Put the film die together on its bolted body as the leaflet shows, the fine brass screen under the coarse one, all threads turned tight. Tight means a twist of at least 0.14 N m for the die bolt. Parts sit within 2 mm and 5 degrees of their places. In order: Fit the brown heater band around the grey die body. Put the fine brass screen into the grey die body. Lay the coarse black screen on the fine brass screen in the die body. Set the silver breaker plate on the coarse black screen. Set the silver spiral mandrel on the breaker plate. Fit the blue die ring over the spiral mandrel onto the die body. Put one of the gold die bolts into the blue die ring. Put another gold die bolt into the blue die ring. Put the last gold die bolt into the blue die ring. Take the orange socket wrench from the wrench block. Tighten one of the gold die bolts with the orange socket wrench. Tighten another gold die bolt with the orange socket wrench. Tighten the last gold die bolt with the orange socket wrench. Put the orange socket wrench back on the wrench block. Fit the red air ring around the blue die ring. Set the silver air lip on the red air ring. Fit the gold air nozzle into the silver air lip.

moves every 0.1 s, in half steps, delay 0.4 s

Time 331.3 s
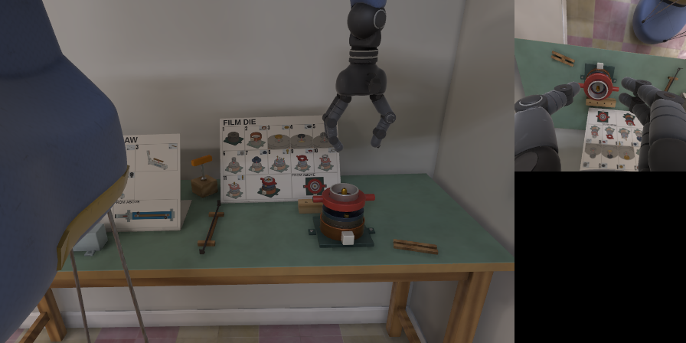C524 R557568448500600500400500496069t500453676i515545678m485545678e603466353

hold
hold
hold
hold
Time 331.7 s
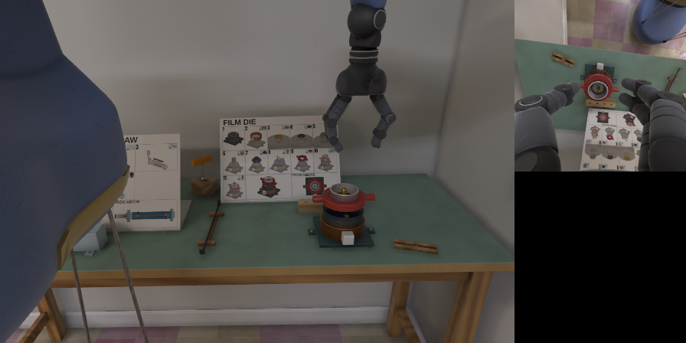C524 R557568448500600500400500496069t500453676i515545678m485545678e603466353

hold
hold
hold
hold
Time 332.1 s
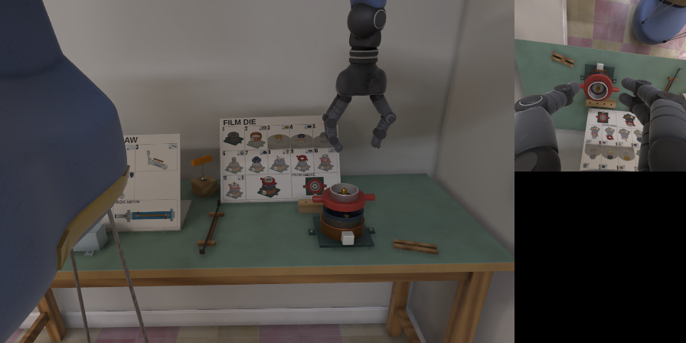C524 R557568448500600500400500496069t500453676i515545678m485545678e603466353

hold
hold
hold
hold
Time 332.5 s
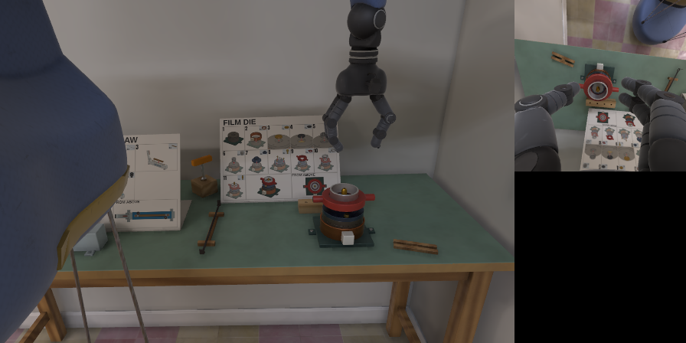C524 R557568448500600500400500496069t500453676i515545678m485545678e603466353

done
